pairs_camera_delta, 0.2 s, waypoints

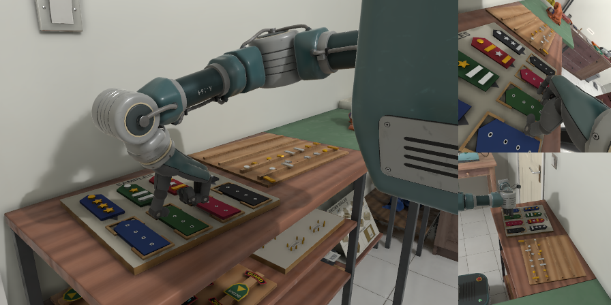R -88 106 620, -5 94 34, 72 -20 67, 31, tips 16 15 108, 16 79 109, 6 43 74, -10 40 66, -21 39 59. Base. Camera 1175, -1 -95 -30

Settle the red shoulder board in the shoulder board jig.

position x=+11 y=-3 z=+12 rotation rx=-0.2 ry=-0.1 rz=+0.2 grip=-1 thumb thumb_x=-1 thumb_y=+0 thumb_z=+0 index index_x=+0 index_y=-1 index_z=-1 middle middle_x=+0 middle_y=+0 middle_z=+0 ring ring_x=+0 ring_y=+0 ring_z=+0 little little_x=+0 little_y=+0 little_z=+0 | base forward=+0 left=+0 turn_left=+0.0
